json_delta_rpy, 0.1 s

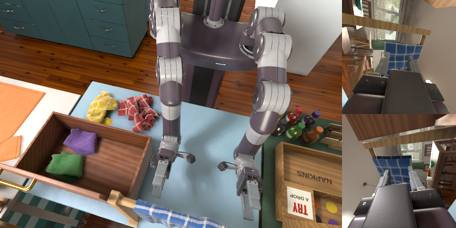R 669 -35 1008, 93 5 36, 36 -1 -93, 50. L 653 248 1000, 93 7 37, -37 -3 93, 50. Base. Camera 810 39 1657, -53 -14 -84, -27 96 1

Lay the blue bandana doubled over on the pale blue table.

{"right": {"position": {"x": 2.7, "y": 0.1, "z": -3.2}, "rotation": {"roll": 0.5, "pitch": -1.7, "yaw": -0.3}}, "left": {"position": {"x": 1.7, "y": -0.3, "z": -2.0}, "rotation": {"roll": 0.1, "pitch": -1.5, "yaw": -0.2}}}
